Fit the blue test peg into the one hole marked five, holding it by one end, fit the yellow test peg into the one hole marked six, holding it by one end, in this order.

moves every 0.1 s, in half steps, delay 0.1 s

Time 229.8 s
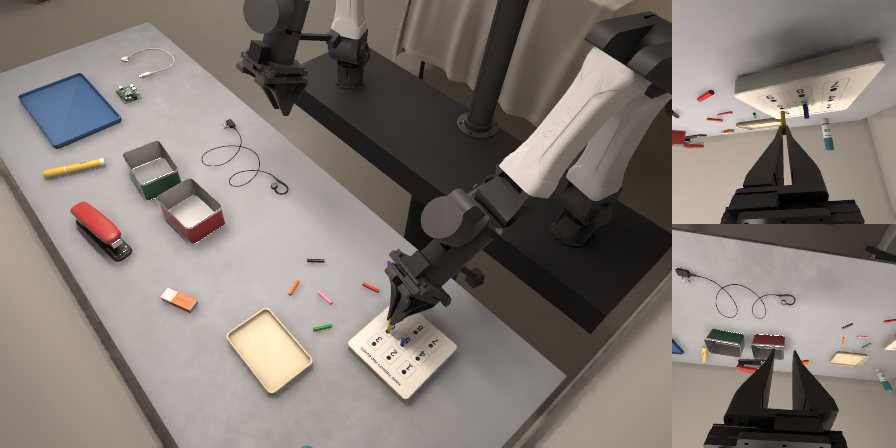C549 R477640439472592474567500426024 L523670352429557459551503414005

hold
L497502499
L499504498
L498506497
L497504499
L497504499
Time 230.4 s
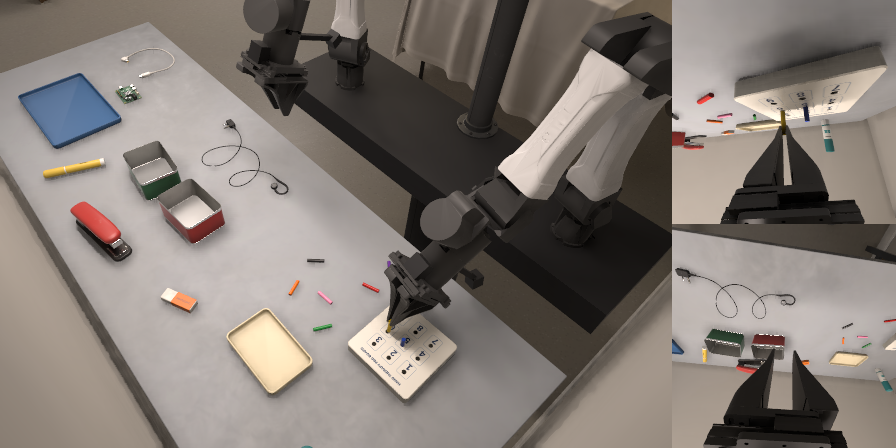C549 R477640440472592474567500426024 L523671351429557459551503414005

L499504498
L498506501
L498508501
hold
L500502500
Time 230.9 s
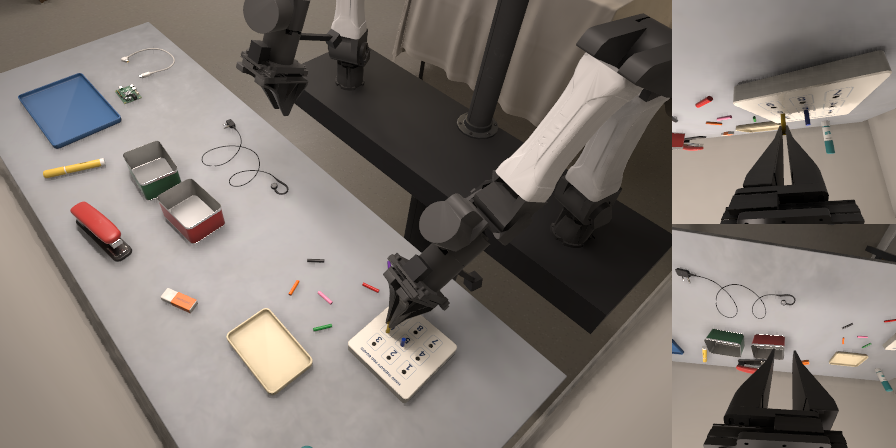C549 R477640440472592474567500426024 L523672351429557459551503414005

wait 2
L499502498
L499506498
L497508499
L497508499500500500500
L499508498
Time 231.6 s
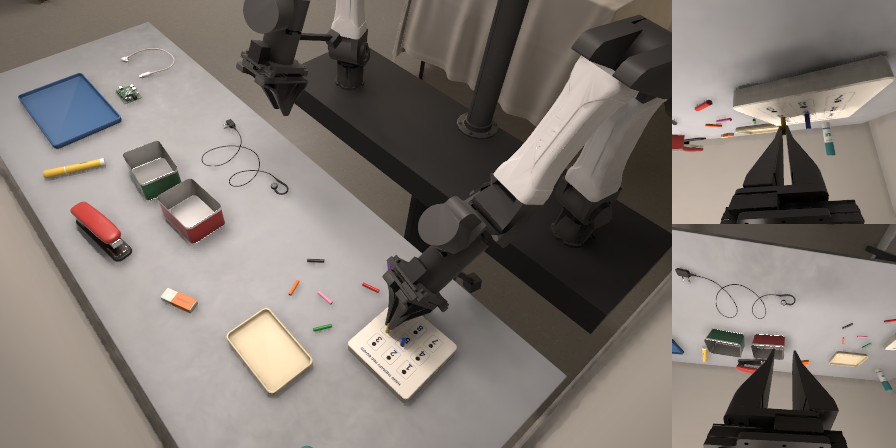C549 R477640440472592474567500426024 L522673351429557459551503414005

L502508499
L503504501500500500500
hold
hold
L501504502502500499519
hold
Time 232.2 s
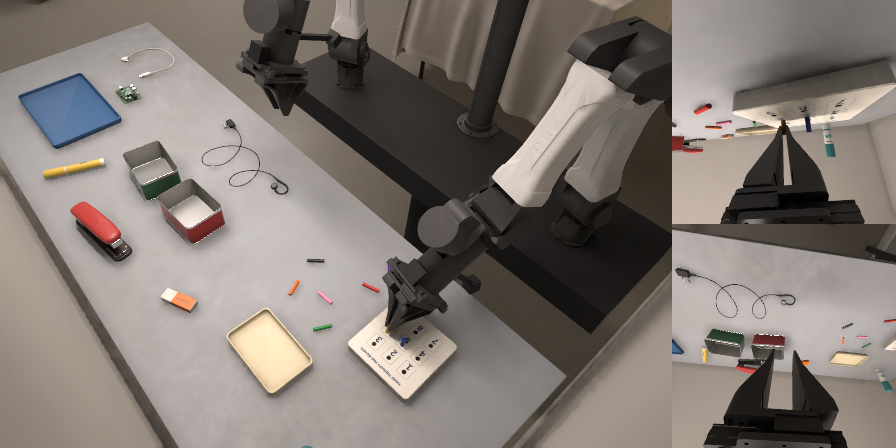C549 R477640440472592474567500426024 L523674351429557459551503414005

hold
hold
L503500501
L504488502
L507472505
L511456507501500497500
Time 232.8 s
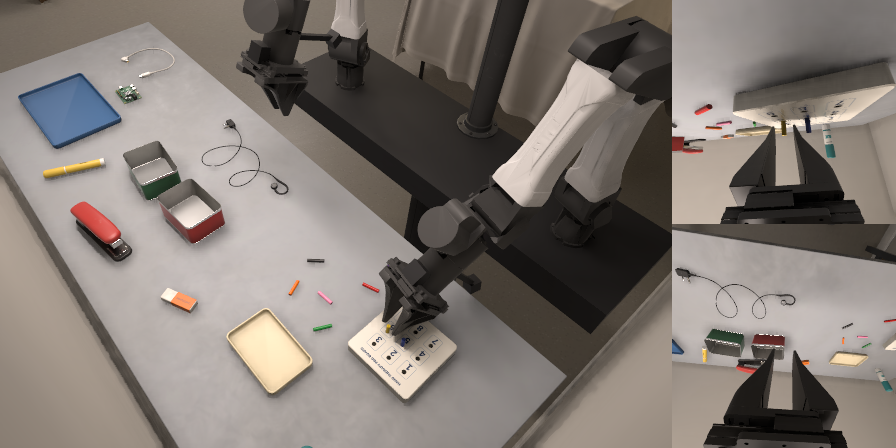C549 R477640440472592474567500426024 L523674351429557459551503414024

L518448511501500495500
L527438515506500487500
L534434519511502480500
L538438522513502474500
L539446524514502471500
